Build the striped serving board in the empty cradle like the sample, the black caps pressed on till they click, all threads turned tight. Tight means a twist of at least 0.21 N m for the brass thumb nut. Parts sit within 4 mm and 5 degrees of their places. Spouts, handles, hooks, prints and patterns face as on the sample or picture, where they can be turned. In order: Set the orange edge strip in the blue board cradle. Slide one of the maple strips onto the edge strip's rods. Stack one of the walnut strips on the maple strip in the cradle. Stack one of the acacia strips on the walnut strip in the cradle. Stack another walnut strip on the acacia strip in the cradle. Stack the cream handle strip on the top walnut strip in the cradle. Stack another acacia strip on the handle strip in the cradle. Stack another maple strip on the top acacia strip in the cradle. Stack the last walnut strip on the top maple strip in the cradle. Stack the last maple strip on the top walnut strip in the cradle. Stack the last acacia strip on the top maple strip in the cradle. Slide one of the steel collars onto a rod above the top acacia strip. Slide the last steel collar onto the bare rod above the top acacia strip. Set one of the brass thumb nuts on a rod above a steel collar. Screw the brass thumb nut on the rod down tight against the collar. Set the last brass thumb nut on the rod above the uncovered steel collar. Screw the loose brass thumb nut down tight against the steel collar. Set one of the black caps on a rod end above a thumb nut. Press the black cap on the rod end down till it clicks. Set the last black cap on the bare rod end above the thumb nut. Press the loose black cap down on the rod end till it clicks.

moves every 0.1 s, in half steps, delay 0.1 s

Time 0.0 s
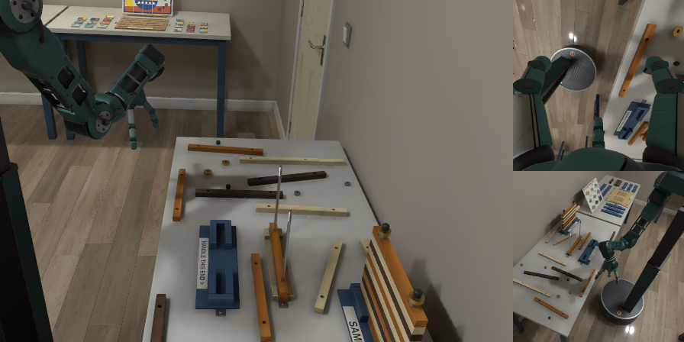C530 R414665582500600500597500475148t500416653i573542653m427542653e405626520

hold
R499502494500506500500t500506500i495497500m505497500
R496504484500514500500t500512500i490494500m510494500
R491508467500524500500t500511500i490494500m510494500
R487512453500536500500t500509500i491495500m509495500
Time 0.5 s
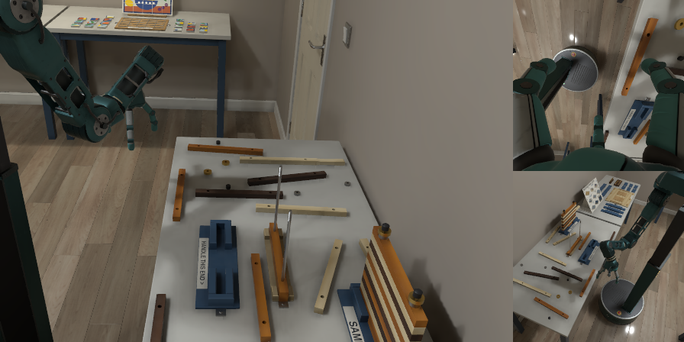C530 R414665580500600500595500467134t500425653i565538653m435538653e404628518

R484514443500544500500t500506500i491495500m509495500
R484516439500548500500t500505500i491495500m509495500
R484516443500546500500t500505500i491495500m509495500
R487512453500538500500t500507500i491495500m509495500
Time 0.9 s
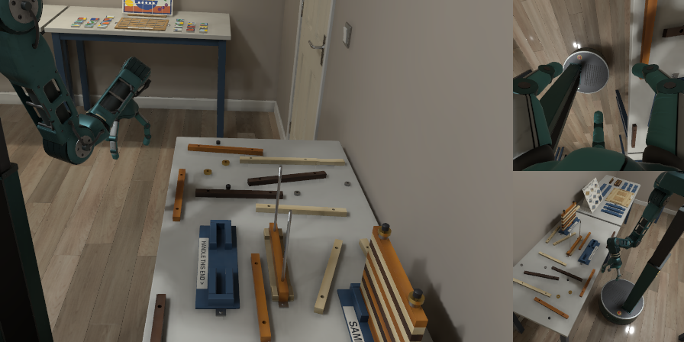C530 R410669566500600500576500435109t500434653i553531653m447531653e396636499

R493510467500528500500t500508500i491495500m509495500
R496508476500518500500t500508500i490494500m510494500
R497504488500510500500t500508500i490494500m510494500
Rt500508500i490494500m510494500
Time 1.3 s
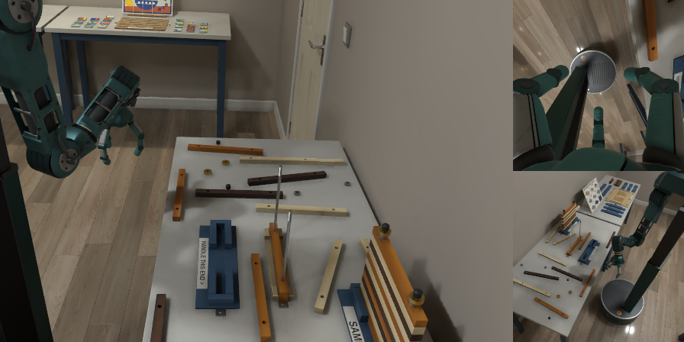C530 R408670560500600501565500424089t500442653i544525653m456525653e392637493

R500500500t500508500i490494500m510494500
R500500500t500509500i490494500m510494500
Rt500512500i495497500m505497500
Rt500512500i496497500m504497500
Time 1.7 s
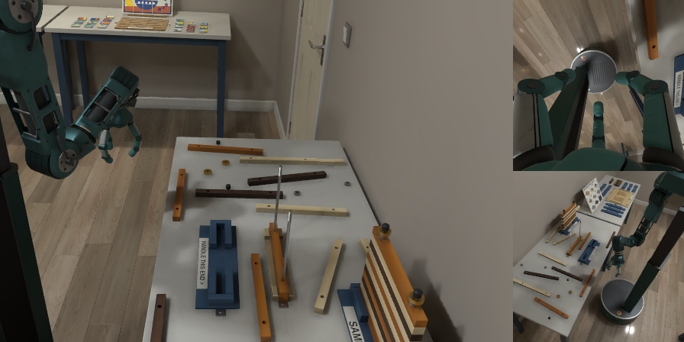C530 R408670560500600500564500424064t500453653i532518653m468518653e392638492

Rt500506499i497499499m503499499
Rt500508498i487492496m513492496
Rt500504500i499500500m501500500 B501500504
Rt500506499i495497498m505497498 B502500511
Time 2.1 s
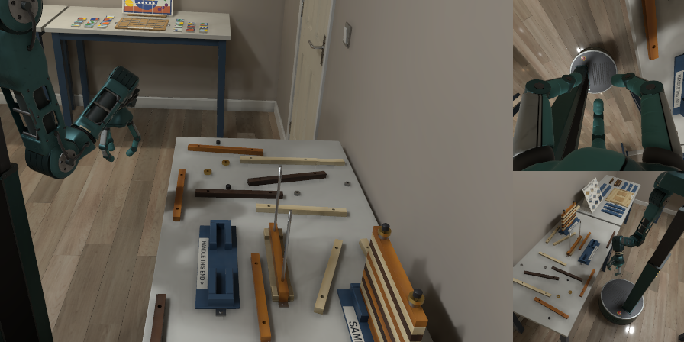C530 R408670560500600500565500424044t500465652i524514651m476514651e392638492

Rt500501501i505503502m495503502 B503500518
Ri504502501m496502501 B504500525
R500500500 B505500531
B505500537
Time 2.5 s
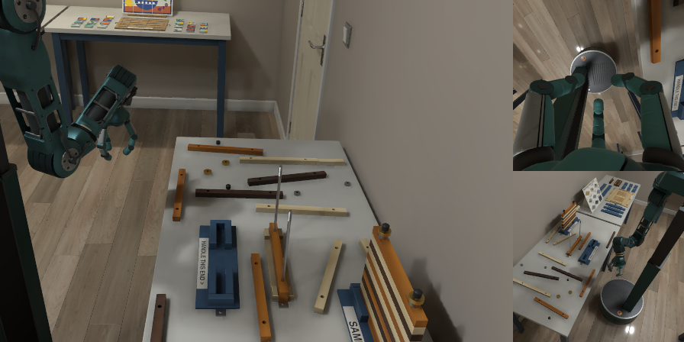C530 R404670563500600500570500429049t500467653i528516652m472516652e393638493

B506500542
B508500548
B509500554
R500500500 B509501559
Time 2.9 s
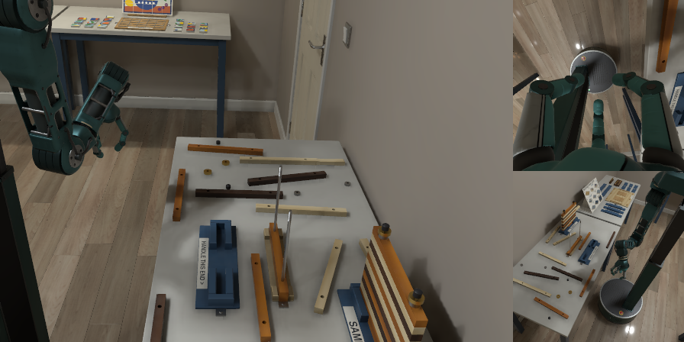C530 R397670566500600500578500438050t500466653i528516652m472516652e394638495

B510501563
B511501566
B512501570
B512501573
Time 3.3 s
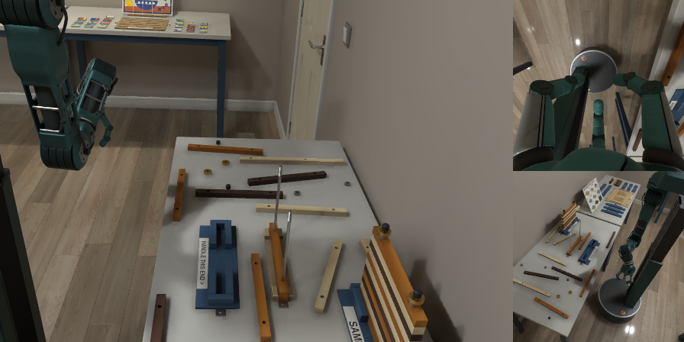C530 R385670570500600500589500454050t500467653i529516652m472516652e396638500

B512501576
B512501579
B513501581
B513501582
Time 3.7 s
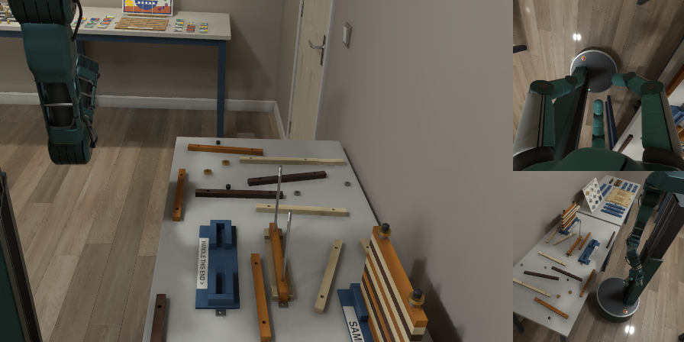C530 R370670571500600500597500477050t500466653i529516652m472516652e397638506

B513501583
B513501583
B514501583
B514501583
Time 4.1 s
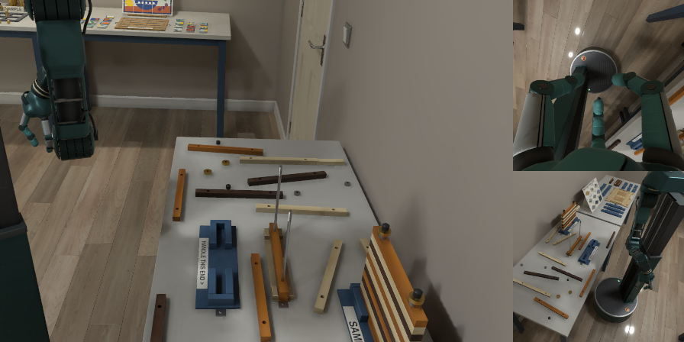C530 R354670568500600500600500502050t500466653i529516652m472516652e397638512

B513501581
B512501578
B512501576
B512501573
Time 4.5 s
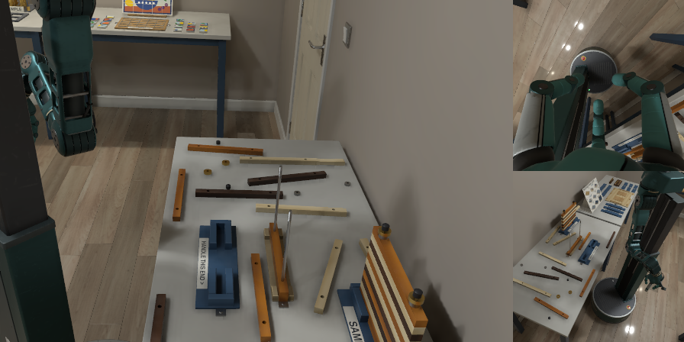C530 R339670562500600500596500527050t500467653i529516652m472516652e395638518

B511501570
B510501567
B510501562
B510501557
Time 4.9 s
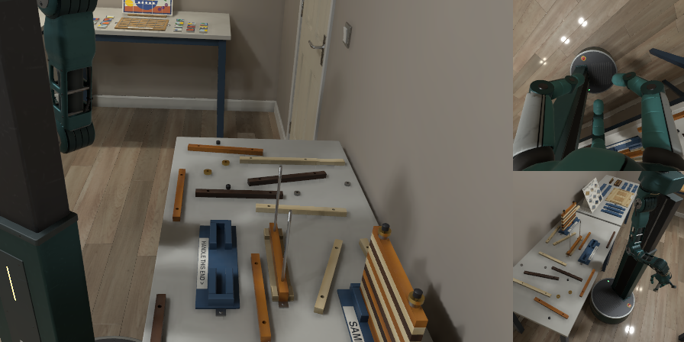C530 R327670552500600500587500549050t500466653i529516652m472516652e391638523

B509501553
B507501548
B506501541
B506501535
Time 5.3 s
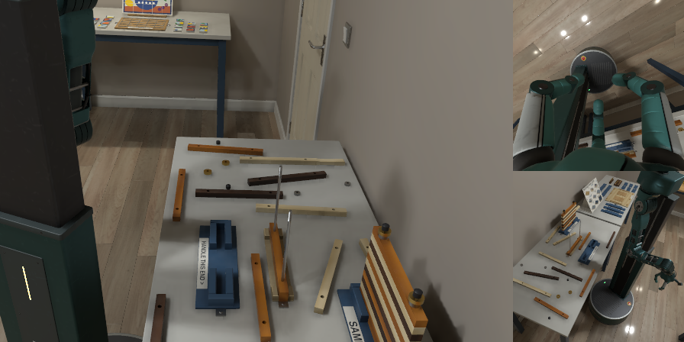C530 R322670546500600500580500560050t500466653i529516652m472516652e389638526

R500500500 B505501530
B504501524
B502501517
B501501510
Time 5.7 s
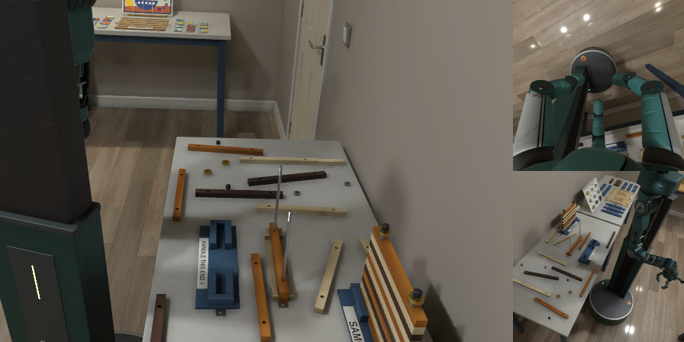C530 R319671542500600500574500567050t500466653i529516652m472516652e388638527

hold
B501501497
B503501489
B505501480
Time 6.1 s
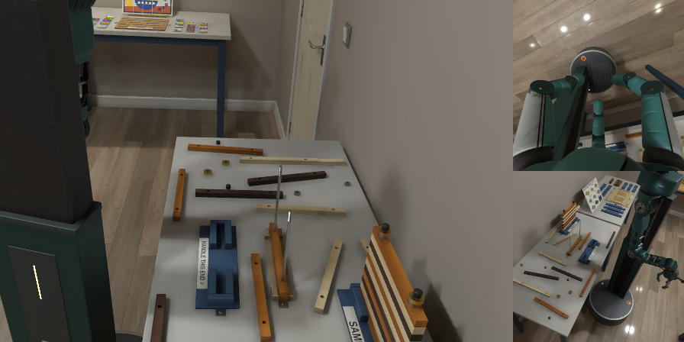C530 R319670542500600500574500567050t500466653i529516652m472516652e388638528

R502500504 B507500471
B509500464
B511500457
B513500450
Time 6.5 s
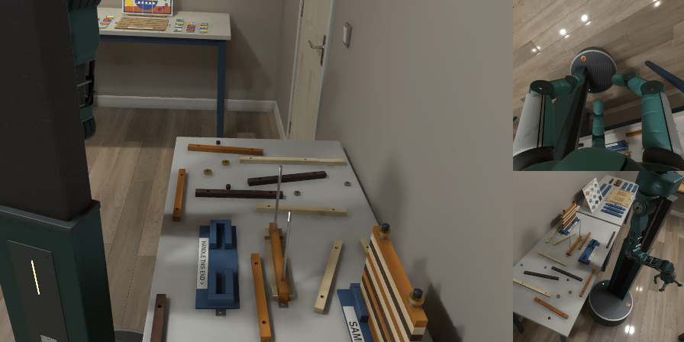C530 R324670553500600500581500559050t500466653i529516652m472516652e391638532

R500500502 B515500443
B516500437
B518499431
B519499425
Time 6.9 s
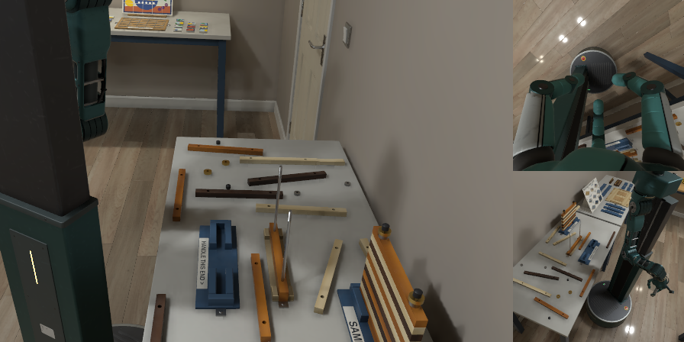C530 R334671569500600500589500546050t500466653i529516652m472516652e396638537

B520499421
B520499418
B521498415
R502500500 B522498412
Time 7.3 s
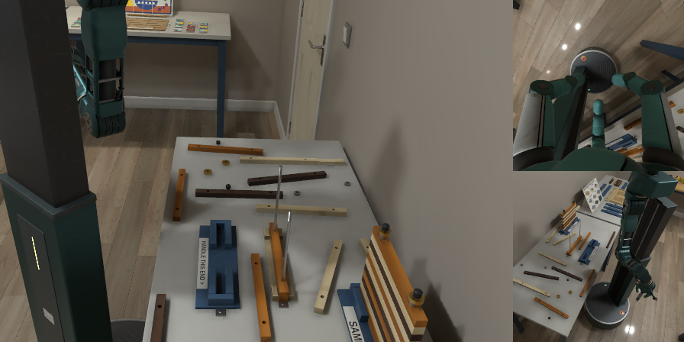C530 R354671589500600500597500525050t500466653i529516652m472516652e407638544

B523498412
B523498413
B522498413
B522498415
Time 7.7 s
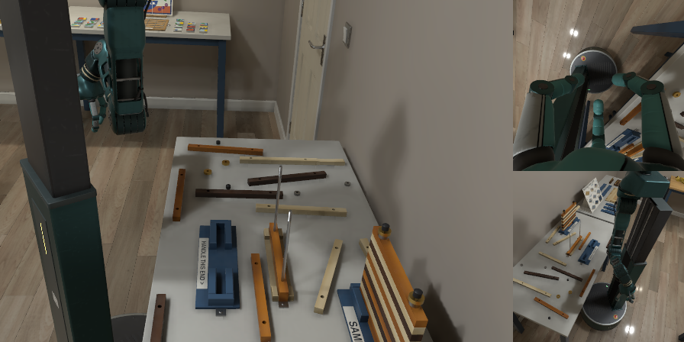C530 R384671608500600500600500497050t500466653i529516652m472516652e423638550

B522498417
B521498420
R500498498 B519498424
B518498429
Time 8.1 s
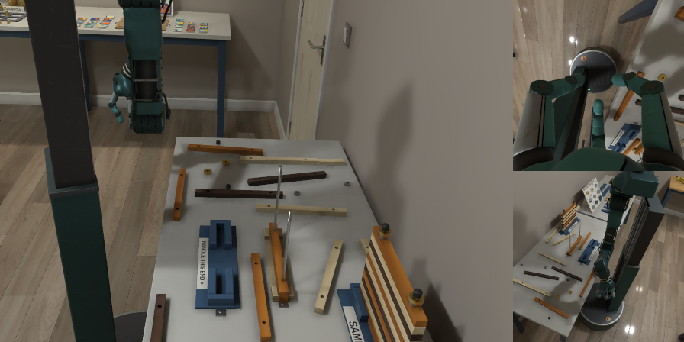C530 R409671616500600500597500476050t500466653i529516652m472516652e434638551

B517498435
B516498442
B514499449
B513499455
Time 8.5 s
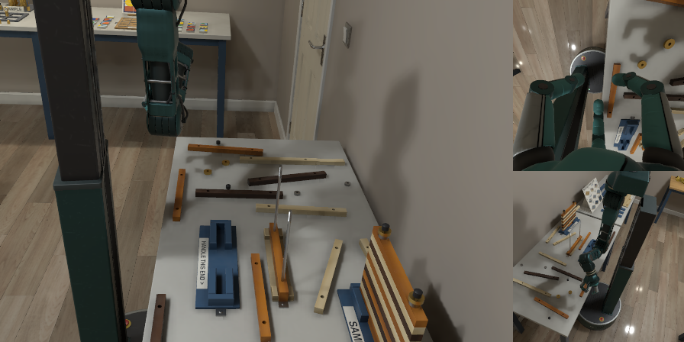C530 R432670618500600500591500458050t500467653i529516652m472516652e445638549

R498500500 B511499461
B509499468
B506499477
R498500500 B504499485
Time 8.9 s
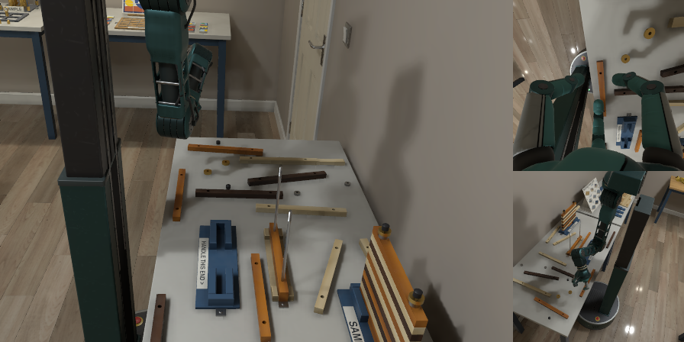C530 R447670617500600500585501448050t500467653i529516652m472516652e451638547

R496500500 B502499492
hold
hold
hold
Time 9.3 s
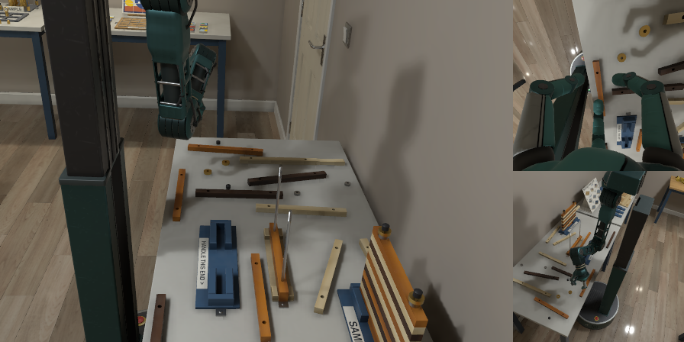C530 R449670617500600500584500446050t500467653i529516652m472516652e453638547

hold
R511500487500508500500 B500500500
R525498471500516500500
R541498452502526500500
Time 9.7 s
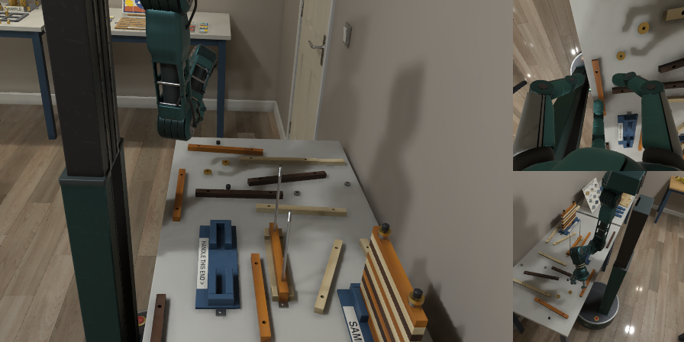C530 R451670614500600500581500441050t500467653i529516652m472516652e453638543

R554498436502536502500
R566498419500544502500
R575498410500548502500
R577498408496550502500
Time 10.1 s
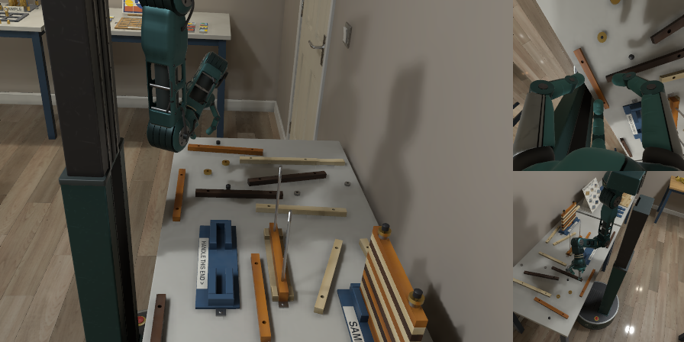C530 R463670599498600502562502421050t500467653i529516652m471516652e450639532

R575498408494550503500
R573498408492550503500
R569500409490546503500
R565502411490544503500
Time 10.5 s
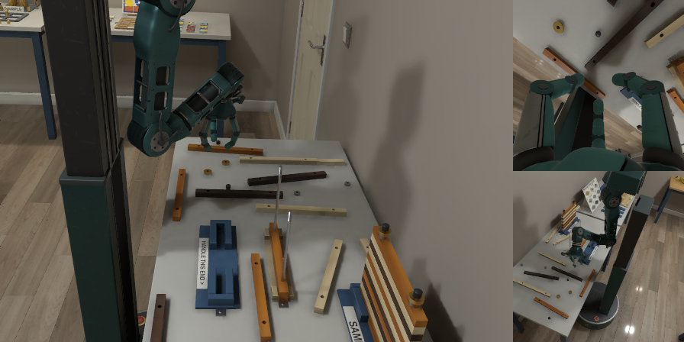C530 R479669579495600500528501404050t500467653i529516652m471516652e440637524

R561502411492542503500
R555502410494540501500
R549504411496538498500
R541508407498538498500
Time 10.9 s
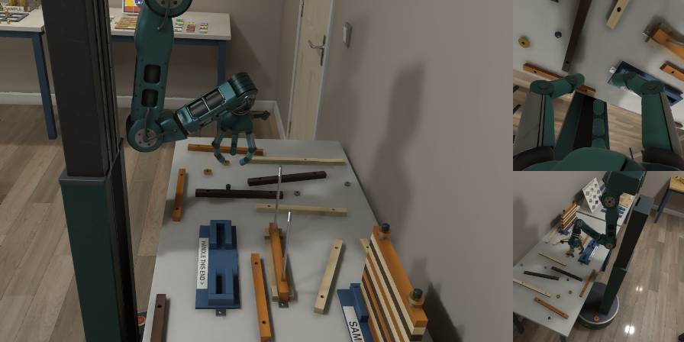C530 R492670557492600499493498400050t500467653i529516652m471516652e435637531

R535510406500538498500
R522514403499538494500
R514516402497538492500
R506520399495540490500
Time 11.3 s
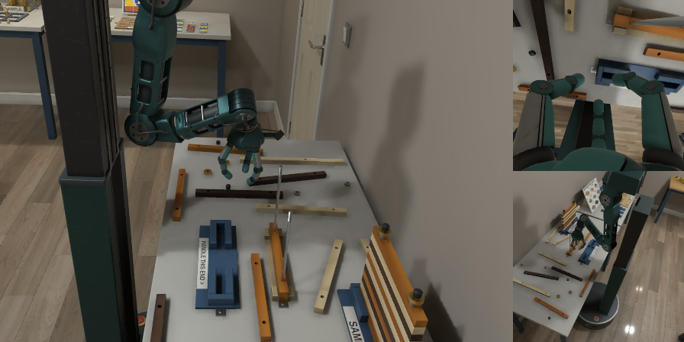C530 R497672538495600501467500406050t500467653i529516652m471516652e435637537

R504524399495544490500
R511528406497548490500
R522530417497552492500
R535530432498556496500
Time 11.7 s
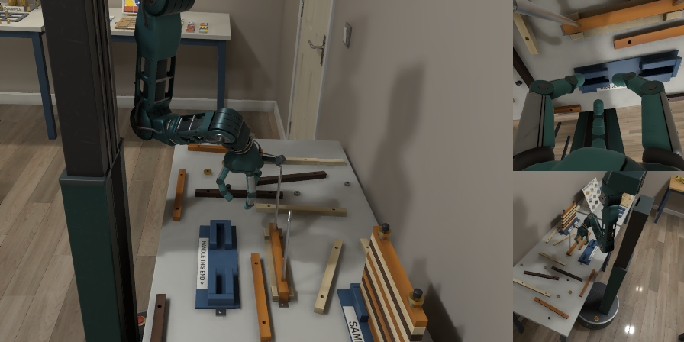C530 R499678518502600501437502423050t500467653i529516652m471516652e437637544

R549530447498558498500
R556532460500558500500
R561532472500556502500
R564532479500552502500
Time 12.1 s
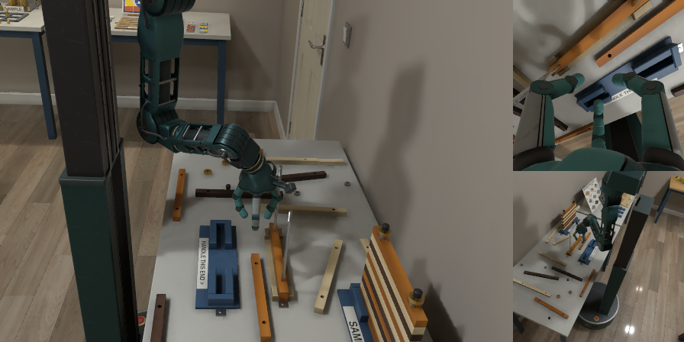C530 R511685506502600500408501462050t500467653i529516652m471516652e443638540

R561534484500548502500
R551540489500540502500
R538544494498528500500
R520538498498514500500
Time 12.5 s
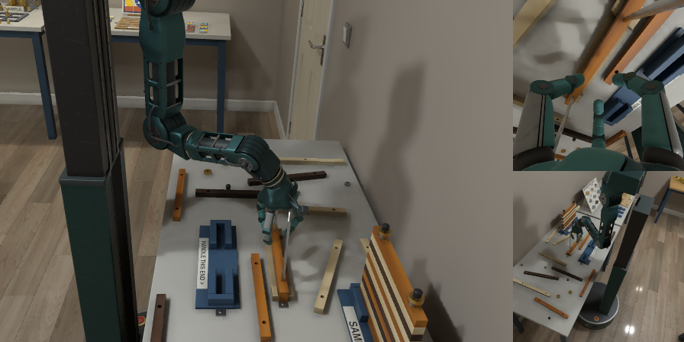C530 R522694503499600500400500491050t500467653i529516652m471516652e448639535

R506526499
R500514502500500498500
hold
R500500500
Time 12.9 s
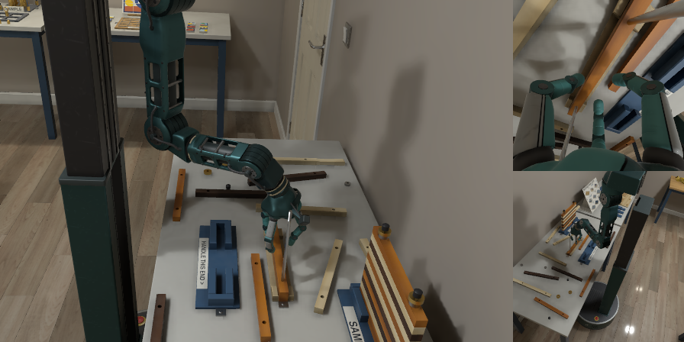C530 R522698503500600500400500493050t500467653i529516652m471516652e448639535

hold
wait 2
R500512500
R500526500
R500536502
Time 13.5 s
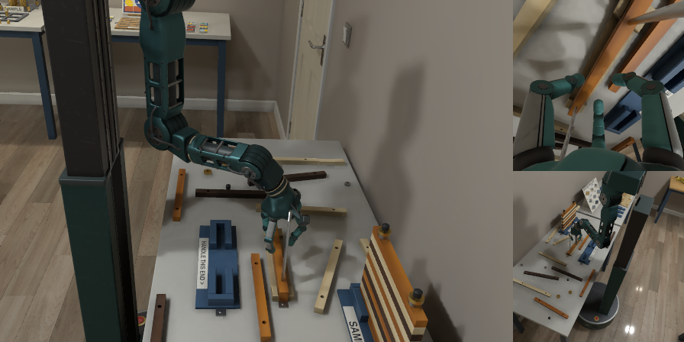C530 R522699503500600500400500493050t500467653i529516652m471516652e448639535

R500540502
R500536500
R500528500
R498520500
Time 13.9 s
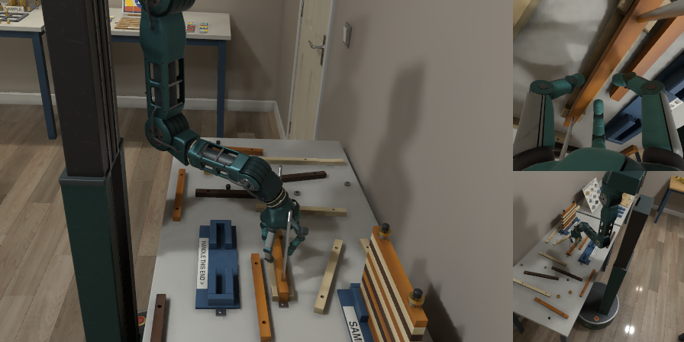C530 R522707503500600500400500493050t500467653i529516652m471516652e448639535

R498516500
hold
hold
hold
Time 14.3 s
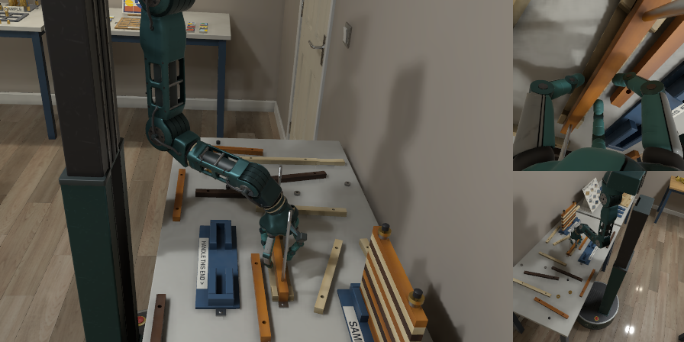C530 R522710503500600500400500493050t500467653i529516652m471516652e449639535

Rt500506500i495497500m505497500
Rt500512500i490494500m510494500
Rt500513500i490494500m510494500
Rt500512500i489494500m511494500
Rt500505497i494497497m506497497
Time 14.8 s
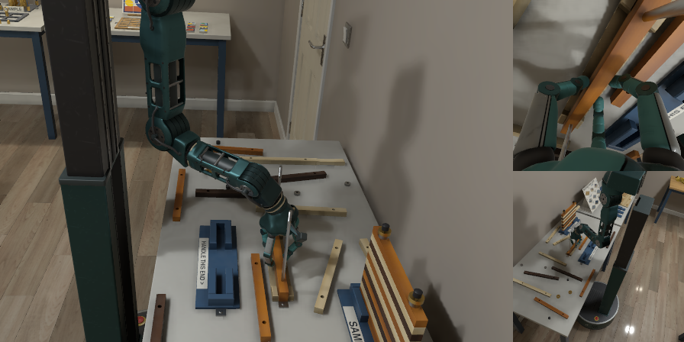C530 R522710503500600500400500493031t500476653i521512653m479512653e449639535

R500502500t500513493i485491491m515491491
Rt500521488i477486484m523487484
Rt500522488i479488486
R502490500t500523488i484490490m516490490
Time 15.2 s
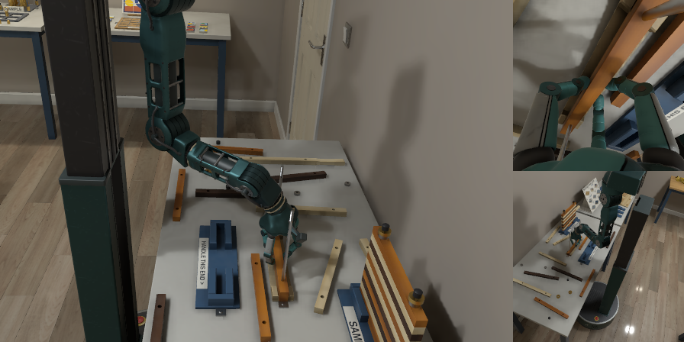C530 R522710503500600500400500493022t500475653i514508649m486508649e449639535

R502474500t500523488i486491491m514491491
R500454500i487491492m512491492
R494440499i488490492m512491492
R478440498i488490492m511490492
